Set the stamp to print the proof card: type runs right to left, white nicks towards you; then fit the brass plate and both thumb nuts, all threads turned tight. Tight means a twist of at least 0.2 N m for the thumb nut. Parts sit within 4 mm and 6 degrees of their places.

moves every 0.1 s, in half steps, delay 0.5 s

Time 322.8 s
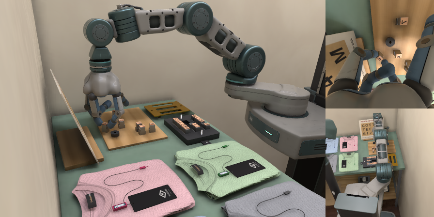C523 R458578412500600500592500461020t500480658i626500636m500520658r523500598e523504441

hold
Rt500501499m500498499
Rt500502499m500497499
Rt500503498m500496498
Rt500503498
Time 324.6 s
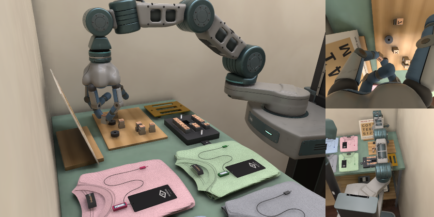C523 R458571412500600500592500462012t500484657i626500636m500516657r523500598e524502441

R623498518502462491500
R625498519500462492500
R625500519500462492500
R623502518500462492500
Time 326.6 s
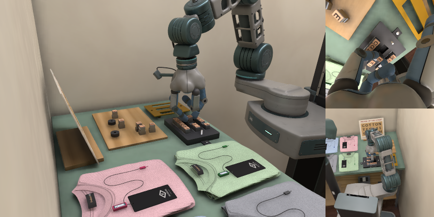C523 R523576422512599505591487539012t500484657i626500636m500516657r523500598e565480461

R502502502496500511500
R507504503492500518500
R509504504489500515500
R508506500487500507500
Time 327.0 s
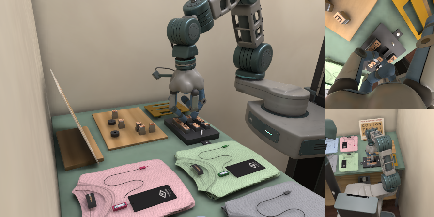C523 R522576421512599505591487539012t500484657i626500636m500516657r523500598e564480460

R504506499488500503500
R504504499492500500500
hold
hold
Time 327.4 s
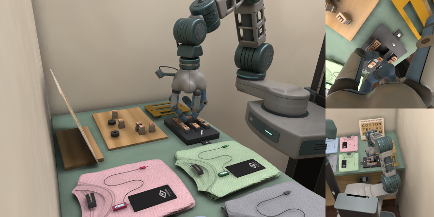C523 R523576422504600502592496539012t500484657i626500636m500516657r523500598e568479462

hold
Rt500492501m500507499
Rt500488502
Rt500485502
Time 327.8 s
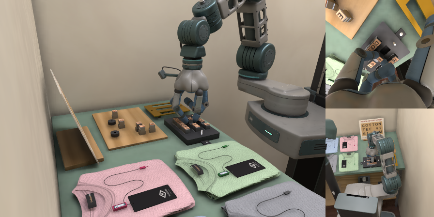C523 R524577421502600495592500539012t500484657i626500636m500516657r523500598e571478466

Rt500493502m500503501
Rt500496502m500502502
Rt500500502m500499502
Rt500503502m500497501
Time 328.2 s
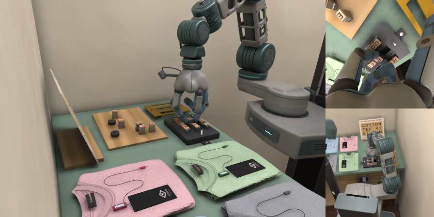C523 R524577421502600495592500539017t500481657i626500636m500518656r523500598e571478466

Rt500505502m500497501
Rt500506501m500499501
Rt500505499m500501500
Rt500500498m500502500
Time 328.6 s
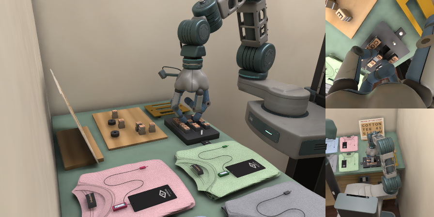C523 R524577421502600495592500540024t500477657i626500636m500520656r523500598e571478466

Rt500497499
Rt500496499
hold
hold
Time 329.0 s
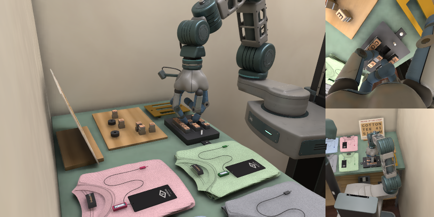C523 R524577421502600495592500539016t500483659i626500636m500518657r523500598e571478466

hold
hold
Rm500501501
Rm500502501
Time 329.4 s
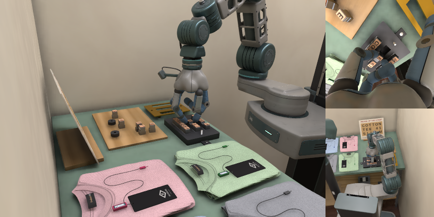C523 R524577421502600495592500539019t500481658i626500636m500519657r523500598e571478466

Rm500503501
hold
Rm500504501
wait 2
R500486500m500504502
R500474500500502500500
R493472497500516500500m500501501
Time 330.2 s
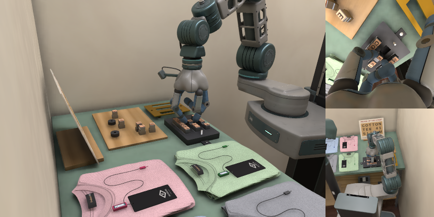C523 R524577421502600495592500539020t500480657i626500636m500520657r523500598e571478466

R483480496502534500500m500498499
R467486491503562497500m500497499
R452490488505588497500
R439494483505600497500m500498499
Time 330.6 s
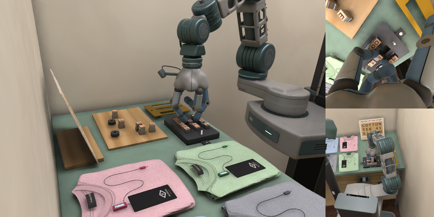C523 R524576421503600495592500539023t500480657i626500636m500522658r523500598e571478466

R432494480506602499500e454522469
R430498481504602499500e452526470
R431500483504602501500
R435504484504600501500
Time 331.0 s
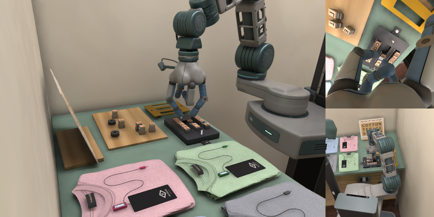C523 R519571420502600495600498507022t500480657i626500636m500522658r523500598e570478466

R445508483504596501500
R461512488502576502500
R476512493500550502500
R489508498500526502500
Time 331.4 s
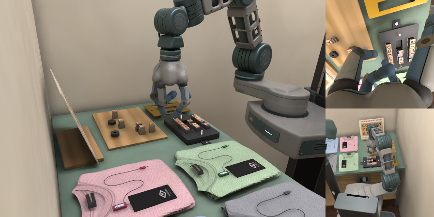C523 R505570416501600498578498437021t500480657i626500636m500520657r523500598e560482460

hold
hold
hold
hold
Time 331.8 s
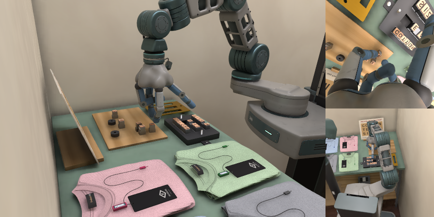C523 R495572413501600500528500404021t500480657i626500636m500520657r523500598e551486453

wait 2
R500500498500496500500
R499502496500494500500
R499514496500494500500
R500524500
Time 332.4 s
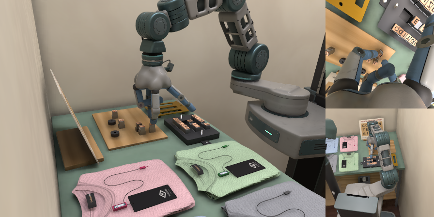C523 R494573413500600500520500402021t500480657i626500636m500520657r523500598e550486453

R500524500
R500518500
R500510500
hold
hold
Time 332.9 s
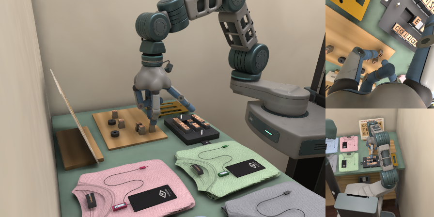C523 R494574413500600500524500403021t500480657i626500636m500520657r523500598e549487452

Rt500506500m500494500
hold
hold
hold
